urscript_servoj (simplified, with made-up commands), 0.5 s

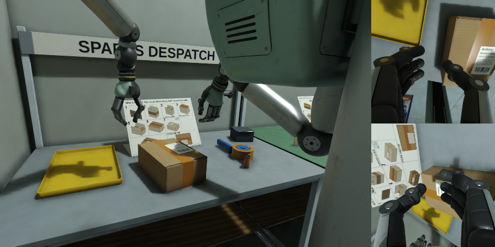R joints 2 3 -14 126 -13 -95 -156, 528 -132 1065, 53 5 -84, -84 -7 -53, 23, tips 0 -21 145, 23 19 147, 0 20 146, -23 20 147. L joints 105 25 -124 88 -62 14 -112, 585 172 1059, 1 -1 -100, 9 -100 1, 29, tips 0 24 145, 23 -22 146, 0 -22 147, -23 -22 147. Torso joints 904. Base. Camera -180 344 1247, 85 -47 -25, -47 -88 3
right: servoj([0.0384, 0.0604, -0.2490, 2.2012, -0.2340, -1.6650, -2.7293])
right: rq_move(209)
right: set_thumb([0.000, -0.021, 0.145])
right: set_index([0.023, 0.019, 0.147])
right: set_middle([0.000, 0.020, 0.146])
right: set_ring([-0.023, 0.020, 0.147])
left: servoj([1.8324, 0.4376, -2.1643, 1.5381, -1.0779, 0.2409, -1.9517])
left: rq_move(197)
left: set_thumb([0.000, 0.024, 0.145])
left: set_index([0.023, -0.022, 0.146])
left: set_middle([0.000, -0.022, 0.147])
left: set_ring([-0.023, -0.022, 0.147])
set_torso([0.904])
set_base([0.000, 0.000, 0.0000])

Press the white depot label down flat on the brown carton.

right: servoj([0.0469, -0.0006, -0.1532, 2.2288, -0.2257, -1.7088, -2.8514])
right: set_index([0.023, 0.020, 0.146])
right: set_middle([0.000, 0.019, 0.146])
left: servoj([1.8769, 0.4938, -2.1670, 1.5932, -1.1025, 0.2533, -1.9643])
left: rq_move(196)
left: set_index([0.023, -0.022, 0.147])
left: set_middle([0.000, -0.023, 0.146])
set_base([0.000, 0.000, 0.0002])
